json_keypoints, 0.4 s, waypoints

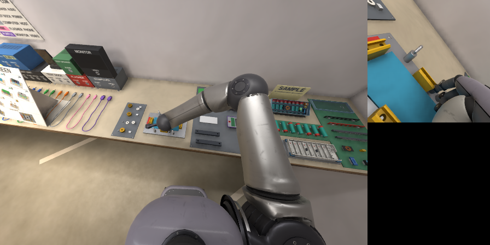R 472 88 20, 2 0 -100, 100 -8 2, 56, tips 13 -8 104, 13 86 105, 5 36 62, -8 34 55. Base. Head 2 58. Camera 120 2 597, 53 2 -85, 4 -100 0
{"arm": {"points": [469.5, 88.7, 139.6, 433.9, 91.5, 18.8, 509.9, 85.2, 20.4], "thumb": [13.0, -7.8, 103.7], "index": [12.9, 85.7, 104.5], "middle": [5.3, 36.5, 62.3], "ring": [-8.4, 33.7, 55.5]}, "base": [0.0, 0.0, 0.000], "head": [0.043, 1.010]}

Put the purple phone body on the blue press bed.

{"arm": {"points": [472.4, 50.1, 190.3, 434.8, 53.6, 69.5, 515.0, 46.3, 71.1], "thumb": [13.0, -10.3, 103.2], "index": [13.0, 88.7, 103.5], "middle": [5.3, 36.7, 62.2], "ring": [-8.4, 33.7, 54.8]}}
